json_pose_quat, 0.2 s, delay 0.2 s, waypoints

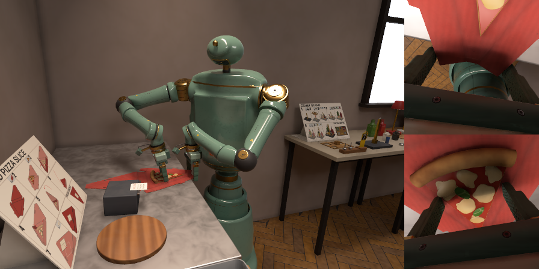R 345 -160 15, -15 13 -98, -64 -77 0, 87. L 242 -71 5, -3 2 -100, -64 -77 0, 98. Base. Camera 1150 513 506, -83 -49 -27, -52 86 3
{"right": {"position": [0.345, -0.160, 0.015], "rotation": [0.034, -0.936, 0.338, 0.093], "gripper": 0.087}, "left": {"position": [0.242, -0.071, 0.005], "rotation": [0.005, -0.941, 0.339, 0.016], "gripper": 0.098}, "base": [0.000, 0.000, 0.000]}

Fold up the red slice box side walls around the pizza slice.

{"right": {"position": [0.344, -0.159, 0.007], "rotation": [0.039, -0.936, 0.336, 0.099], "gripper": 0.086}, "left": {"position": [0.244, -0.072, 0.018], "rotation": [0.005, -0.941, 0.339, 0.015], "gripper": 0.091}}
